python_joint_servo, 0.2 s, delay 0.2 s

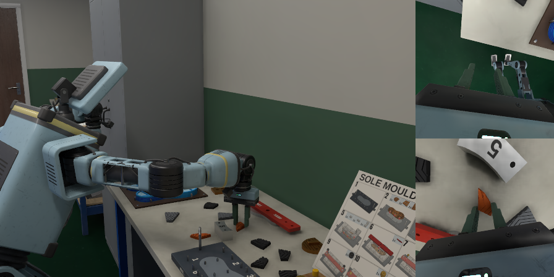R joints 126 75 -98 81 91 -87 -19, 494 -566 10, -1 -1 -100, -41 91 0, 29. L joints 136 62 -85 134 108 -98 -123, 362 250 124, 0 0 -100, -28 -96 0, 44. Torso joints 355. Base. Camera -440 -1464 584, 64 74 -21, 75 -66 -1
right.servo_j([2.193, 1.309, -1.713, 1.413, 1.594, -1.525, -0.325])
right.gripper.move(0.029)
left.servo_j([2.373, 1.088, -1.480, 2.338, 1.887, -1.711, -2.148])
left.gripper.move(0.044)
torso.move(0.355)
base.move(0.000, 0.000, 0.000)

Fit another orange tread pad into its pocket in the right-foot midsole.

right.servo_j([2.257, 1.302, -1.653, 1.411, 1.593, -1.647, -0.301])
right.gripper.move(0.023)
